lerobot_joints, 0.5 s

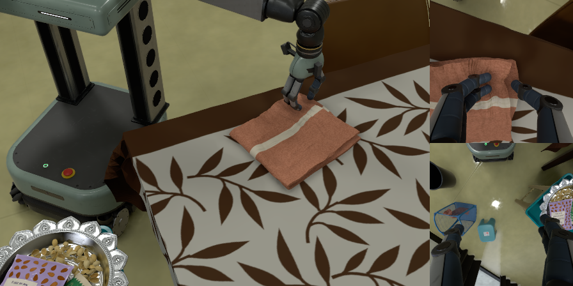R joints -21 104 260 0 -104 -69, 665 72 993, 0 0 -100, 0 100 0, 126, tips 0 -75 146, 12 74 147, -12 74 147. L joints 85 86 250 0 -86 -116, 107 836 781, 0 0 -100, -86 52 0, 33, tips 0 25 145, 12 -25 146, -12 -24 146. Torso joints 567. Camera 1093 1054 1673, -62 -30 -72, -39 92 -4
{"right_j1.pos": -21.4, "right_j2.pos": 103.7, "right_j3.pos": 260.3, "right_j4.pos": 0.0, "right_j5.pos": -103.7, "right_j6.pos": -68.7, "right_grip.pos": 100, "right_thumb_x.pos": 0.0, "right_thumb_y.pos": -74.9, "right_thumb_z.pos": 145.6, "right_index_x.pos": 11.5, "right_index_y.pos": 73.6, "right_index_z.pos": 146.8, "right_middle_x.pos": -11.5, "right_middle_y.pos": 73.6, "right_middle_z.pos": 146.8, "left_j1.pos": 85.0, "left_j2.pos": 85.7, "left_j3.pos": 249.8, "left_j4.pos": -0.1, "left_j5.pos": -85.7, "left_j6.pos": -116.2, "left_grip.pos": 26, "left_thumb_x.pos": 0.0, "left_thumb_y.pos": 25.3, "left_thumb_z.pos": 145.1, "left_index_x.pos": 11.5, "left_index_y.pos": -24.9, "left_index_z.pos": 146.3, "left_middle_x.pos": -11.5, "left_middle_y.pos": -24.2, "left_middle_z.pos": 146.3, "t1.pos": 566.6}

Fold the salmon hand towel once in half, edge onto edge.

{"right_j1.pos": -21.4, "right_j2.pos": 103.7, "right_j3.pos": 260.4, "right_j4.pos": 0.0, "right_j5.pos": -103.7, "right_j6.pos": -68.7, "right_grip.pos": 100, "right_thumb_x.pos": 0.0, "right_thumb_y.pos": -74.9, "right_thumb_z.pos": 145.6, "right_index_x.pos": 11.5, "right_index_y.pos": 73.6, "right_index_z.pos": 146.8, "right_middle_x.pos": -11.5, "right_middle_y.pos": 73.6, "right_middle_z.pos": 146.8, "left_j1.pos": 84.9, "left_j2.pos": 88.8, "left_j3.pos": 250.2, "left_j4.pos": -0.1, "left_j5.pos": -88.9, "left_j6.pos": -116.0, "left_grip.pos": 26, "left_thumb_x.pos": 0.0, "left_thumb_y.pos": 25.3, "left_thumb_z.pos": 145.1, "left_index_x.pos": 11.5, "left_index_y.pos": -25.2, "left_index_z.pos": 146.3, "left_middle_x.pos": -11.5, "left_middle_y.pos": -24.5, "left_middle_z.pos": 146.5, "t1.pos": 566.6}
